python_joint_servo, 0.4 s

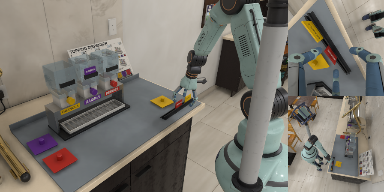R joints 21 21 125 18 20 -158, 409 -136 78, 19 1 -98, -51 86 -9, 81, tips 0 -49 147, 42 24 147, -42 24 147. Torso joints 310. Base. Camera -193 792 698, 61 -63 -49, -71 -70 1
arm.servo_j([0.359, 0.366, 2.186, 0.314, 0.343, -2.758])
arm.gripper.move(0.081)
arm.move_thumb(0.000, -0.049, 0.147)
arm.move_index(0.042, 0.024, 0.147)
arm.move_middle(-0.042, 0.024, 0.147)
torso.move(0.310)
base.move(0.000, 0.000, 0.000)

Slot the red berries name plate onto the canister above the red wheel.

arm.servo_j([0.350, 0.420, 2.190, 0.384, 0.279, -2.832])
arm.move_index(0.041, 0.024, 0.147)
